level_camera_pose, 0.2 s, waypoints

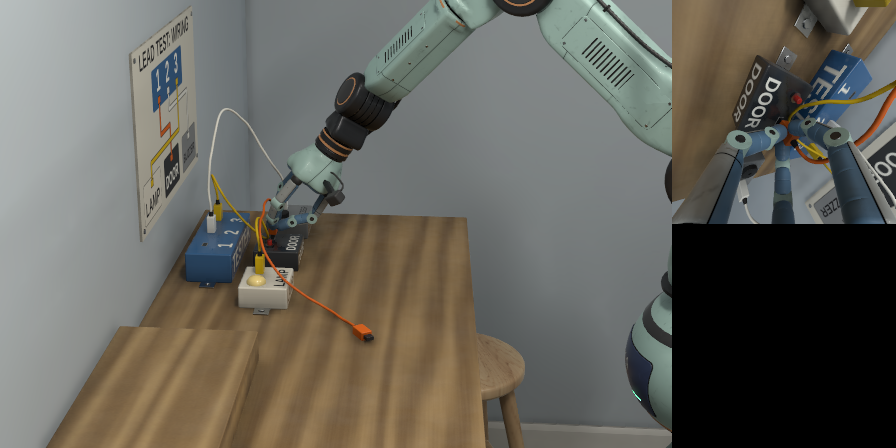R -92 642 1756, -56 83 5, -83 -56 8, 7, tips 0 -5 145, 13 7 146, -15 6 146. Base. Camera 1557, 0 34 94, 100 0 0
R477660689444583505417444508007t500500500i500500500m500500500 B500500500

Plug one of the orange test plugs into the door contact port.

R477661689445583505417444508000t500504498i480493488m521494488
